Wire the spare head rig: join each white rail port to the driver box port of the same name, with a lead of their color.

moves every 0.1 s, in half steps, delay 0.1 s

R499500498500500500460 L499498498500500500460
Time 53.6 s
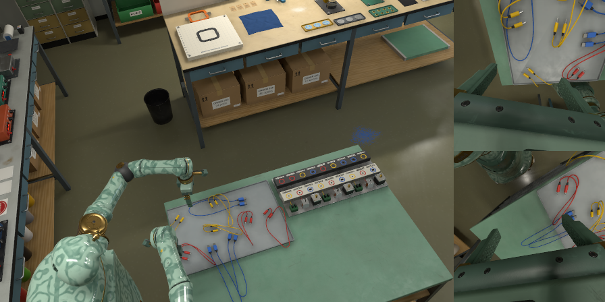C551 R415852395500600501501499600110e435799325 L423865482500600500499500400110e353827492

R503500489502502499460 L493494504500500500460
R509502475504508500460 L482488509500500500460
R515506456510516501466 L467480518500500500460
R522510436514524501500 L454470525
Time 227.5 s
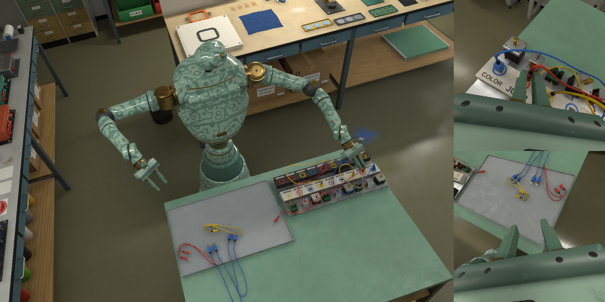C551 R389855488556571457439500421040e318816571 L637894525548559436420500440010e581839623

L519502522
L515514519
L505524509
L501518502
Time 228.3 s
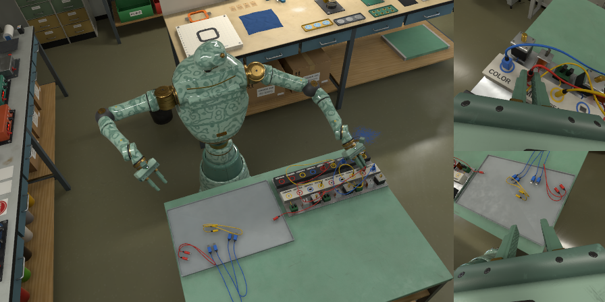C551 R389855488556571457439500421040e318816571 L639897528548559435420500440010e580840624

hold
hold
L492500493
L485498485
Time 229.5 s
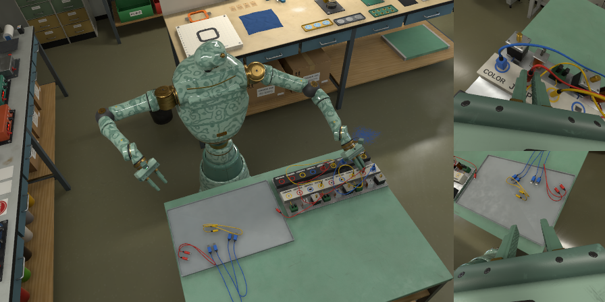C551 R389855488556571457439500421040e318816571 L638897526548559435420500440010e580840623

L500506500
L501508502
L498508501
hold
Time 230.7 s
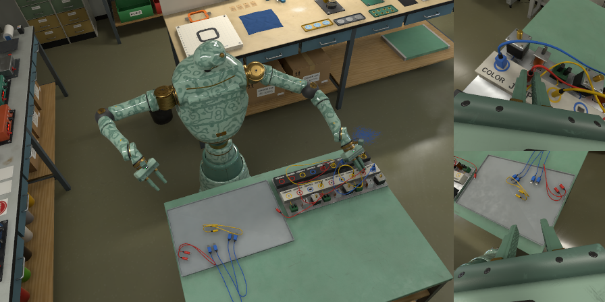C551 R389855489556571457439500421040e318816571 L638899526548559436420500440010e579841621

hold
hold
hold
L498524501
L498526501
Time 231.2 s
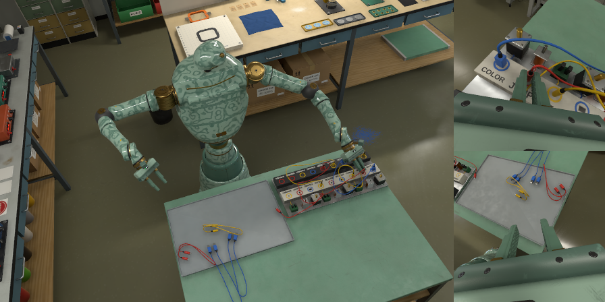C551 R389855489556571457439500421040e318816571 L638899526548560435420500441010e579841621

L498528501506500503500
hold
hold
L499516503504500503500
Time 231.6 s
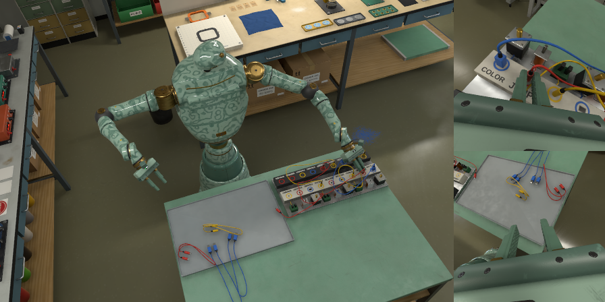C551 R389855489556571457439500421040e318816571 L638899526548560435420500441010e579842621

L499504503501500502500
L498500501500500500500
L498496501
hold
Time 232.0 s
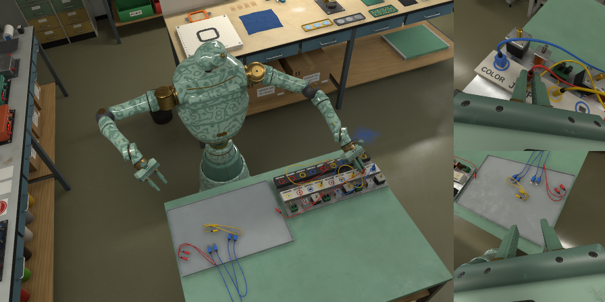C551 R389855488556571457439500421040e318816571 L638899526548560435420500441010e580841622

hold
R509500491
R520500478499500498500
R532498462498500496500
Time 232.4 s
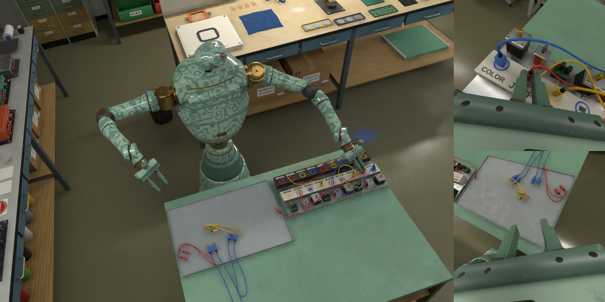C551 R391855487556571457439500421040e318816571 L638899526548560436420500441010e580841622

R541498449495500496500
R552498436494500494500
R561498428493500492500
R565496422493502490500
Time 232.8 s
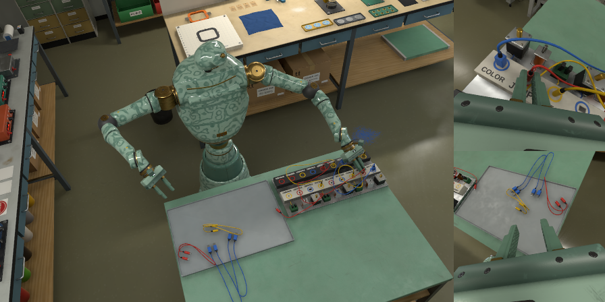C551 R400855475559568455439501421040e323816559 L638899526548560436420500441010e580841622

R568496420493502490500
R567496421493502490500
R564496425491500491500e560504438
R555496434492500493500
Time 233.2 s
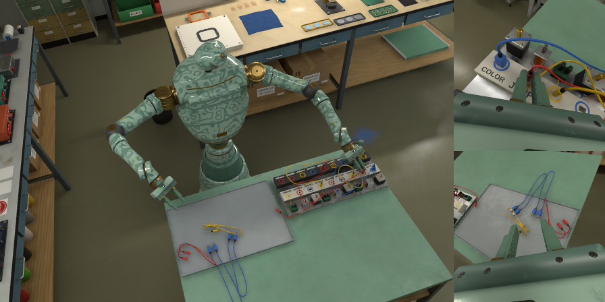C551 R415855459563561452439501421040e335818544 L638899526548560436420500441010e580841622

R545496444
R533496460496502497500
R522498473496502497500
R509500486
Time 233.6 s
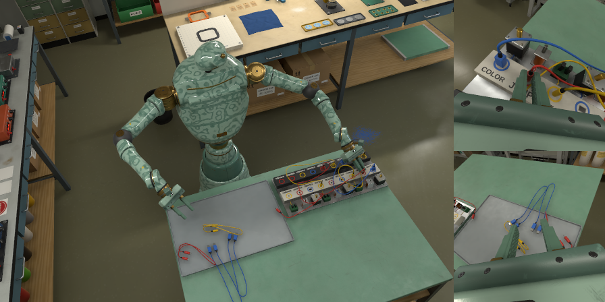C551 R424854448564558450439500421040e346818535 L638899526548560436420500441010e580841622

R502498495499500498500
hold
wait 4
R497498504
hold
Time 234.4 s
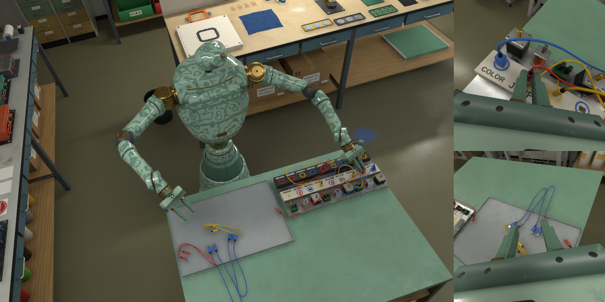C551 R425854447565557450439500421040e348819533 L638899526548560436420500441010e580841622

hold
hold
L499498503498500501530
hold
hold
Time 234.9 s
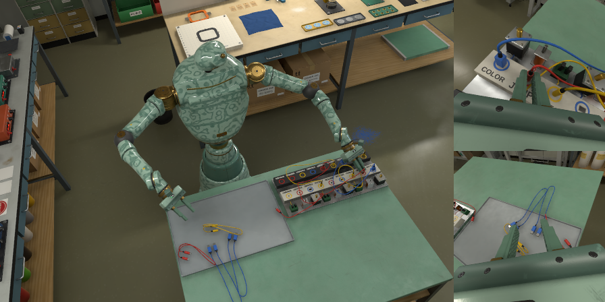C551 R424854447565557450438500421040e348819534 L638899526547560435420500441010e580841622

L499498503
L493488508
L485472519
L475454529
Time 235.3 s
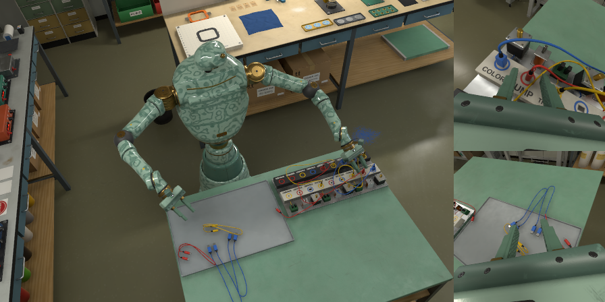C551 R424854447565557450438500421040e348819534 L637898527548560435420500441040e580841623

L471438534502502499500
L470420528508506502500
L466406521512512505500
L452406517515516508500
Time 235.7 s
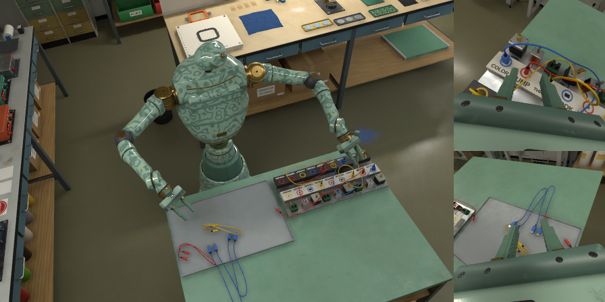C551 R424854447565557450439500421040e348819534 L632886533547561436419501442040e583833634

L433416515518518508500
L411442516518520508500
L394470518516522509500
L384492521517522511500
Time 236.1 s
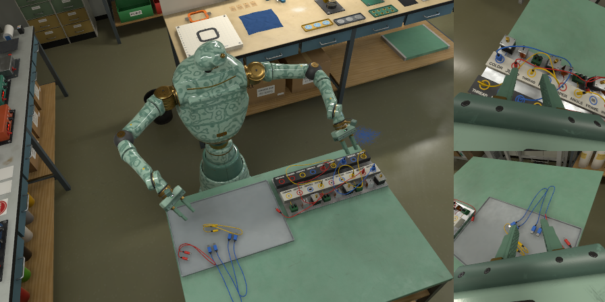C551 R424854447565557450438500421040e348819534 L619869536536570438412502452040e584824641

L384508521517520511500
L394534518516520509500
L413556515514518509500
L442570511508512507500
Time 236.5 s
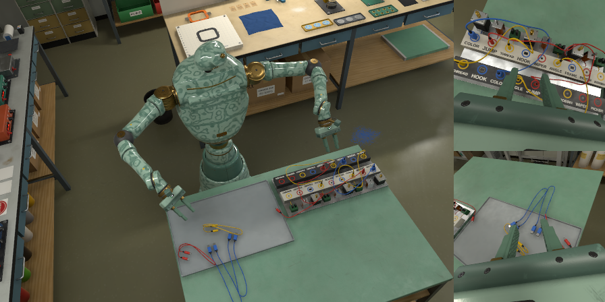C551 R424854447565557450439500421040e348819534 L596871540522579443406501465040e584822644

L470572507505506504500
L488560504
L496540502e500506491
L498520501
